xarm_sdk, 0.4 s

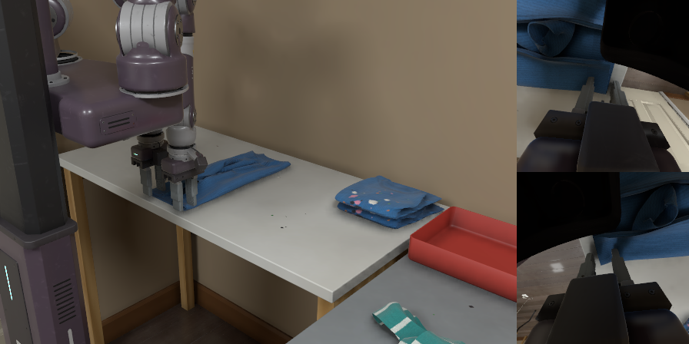R 220 -63 19, -1 0 -100, 100 -1 -1, 32. L 224 63 19, 0 0 -100, -100 2 0, 32. Base. Camera -581 -1050 624, 68 63 -38, 68 -74 0
right.set_servo_cartesian([220.4, -63.2, 18.9, -179.5, 0.2, 89.5])
right.set_gripper_position(294)
left.set_servo_cartesian([224.0, 63.0, 19.4, 179.7, 0.2, -91.0])
left.set_gripper_position(291)
base.move(0.0, 0.0, 0.0)

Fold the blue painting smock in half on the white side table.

right.set_servo_cartesian([220.5, -63.2, 13.7, -179.5, 0.1, 89.5])
left.set_servo_cartesian([223.9, 62.7, 13.7, 179.8, 0.2, -90.9])
